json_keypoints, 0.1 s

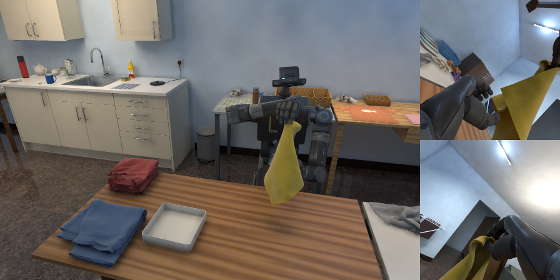R 681 21 461, 85 -15 -50, 49 -8 87, 0, tips 17 45 121, 22 60 125, 4 57 124, -12 54 122, -27 57 109. L 602 49 220, 97 -18 18, -13 -96 -26, 43, tips 15 -18 124, 21 -76 125, 4 -76 125, -12 -76 122, -27 -78 110. Base. Camera 1677 -14 843, -88 -24 -42, -25 97 -2
{"right": {"points": [578.3, 38.3, 520.5, 675.8, 21.4, 451.9, 685.6, 19.8, 469.3], "thumb": [16.8, 45.3, 121.3], "index": [21.9, 60.0, 125.1], "middle": [3.9, 57.4, 124.0], "ring": [-12.4, 54.4, 121.6], "little": [-27.1, 56.6, 109.1]}, "left": {"points": [485.4, 71.0, 198.8, 597.4, 19.3, 212.1, 605.6, 79.5, 228.2], "thumb": [14.7, -18.2, 124.3], "index": [21.2, -75.8, 125.3], "middle": [4.1, -76.2, 125.1], "ring": [-12.4, -76.4, 122.0], "little": [-27.2, -77.8, 109.6]}, "base": [0.0, 0.0, 0.000]}

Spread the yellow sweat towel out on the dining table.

{"right": {"points": [578.3, 38.6, 521.0, 675.8, 21.7, 452.5, 685.7, 20.0, 469.9], "thumb": [17.7, 59.6, 114.8], "index": [20.6, 46.2, 120.0], "middle": [4.5, 53.5, 122.0], "ring": [-12.5, 55.1, 121.6], "little": [-27.0, 56.6, 109.1]}, "left": {"points": [509.0, 66.6, 202.6, 621.5, 16.4, 215.6, 629.2, 75.9, 231.6], "thumb": [14.6, -18.4, 124.3], "middle": [3.8, -76.8, 125.0], "ring": [-12.5, -76.2, 122.0], "little": [-27.1, -77.5, 109.6]}}
